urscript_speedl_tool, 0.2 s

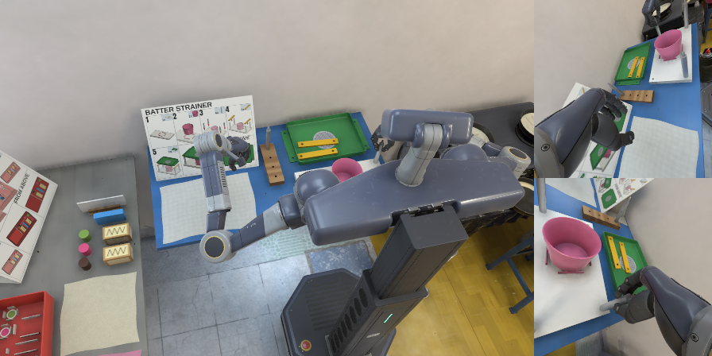R 477 1318 1052, 0 100 0, -89 0 45, 9, tips 16 33 124, 24 54 125, 5 59 126, -10 42 56, -22 42 51. L -71 1189 872, 0 100 0, -60 0 -80, 36, tips 15 -21 124, 21 -72 125, 4 -72 125, -12 -73 122, -28 -75 109. Base. Camera 1442, 2 83 56, 100 -2 0

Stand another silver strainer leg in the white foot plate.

speedl(in_tool([-0.004, 0.000, -0.021, 0.00, 0.00, 0.00]), a=5) # right
rq_move(223) # right
set_thumb([0.000, -0.025, 0.001]) # right
set_index([0.001, 0.022, 0.000]) # right
set_middle([0.000, 0.017, 0.001]) # right
set_ring([0.000, 0.000, 0.000]) # right
set_little([0.000, 0.000, 0.000]) # right
speedl(in_tool([0.000, 0.000, 0.000, 0.00, 0.00, 0.00]), a=5) # left
rq_move(160) # left
set_thumb([0.000, 0.000, 0.000]) # left
set_index([0.000, 0.000, 0.000]) # left
set_middle([0.000, 0.000, 0.000]) # left
set_ring([0.000, 0.000, 0.000]) # left
set_little([0.000, 0.000, 0.000]) # left
set_base([0.000, 0.000, 0.00])
